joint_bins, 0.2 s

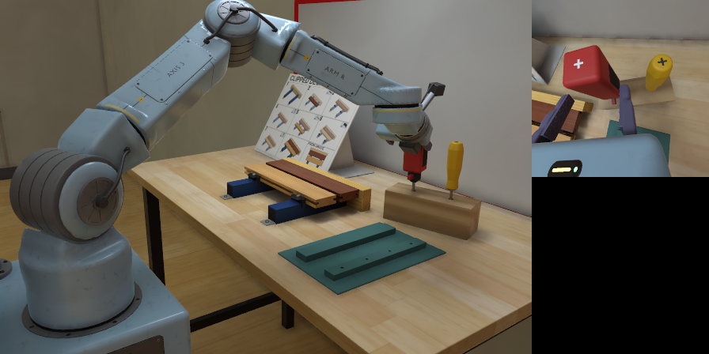R joints -26 57 -60 93 -42 -68 -84, 764 -34 188, 80 26 -54, 31 -95 0, 72. Torso joints 518. Base. Camera -52 -665 431, 52 80 -31, 84 -55 0

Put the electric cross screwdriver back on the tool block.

123 114 120 152 128 116 119 253 128 128 128 128
